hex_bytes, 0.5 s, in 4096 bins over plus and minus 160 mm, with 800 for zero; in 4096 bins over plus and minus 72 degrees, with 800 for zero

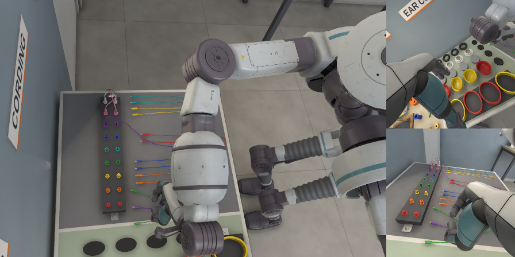R 76 1025 264, -42 91 3, 6 0 100, 2, tips 24 42 133, 27 74 136, 9 54 92. L 376 815 -38, 0 100 0, 99 0 11, 119, tips 21 14 152, 30 -130 154, 6 -130 154. Base. Camera 1068, 17 87 46, 98 -19 0

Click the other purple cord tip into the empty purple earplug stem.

85E7FC861800800800FD0800800800800800800800800800800800800800800800000800800800800800800800800800800800800
